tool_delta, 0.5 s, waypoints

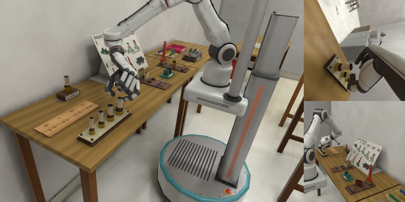R -111 436 771, -30 76 -58, 89 0 -46, 25, tips 24 34 155, 24 99 156, 9 62 105, -14 57 93, -30 56 84. Base. Camera 535, 4 49 87, 100 -8 0

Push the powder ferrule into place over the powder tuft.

R518501509500501500499t500502500i500499500m500500500r500500500l501500500 B500500500
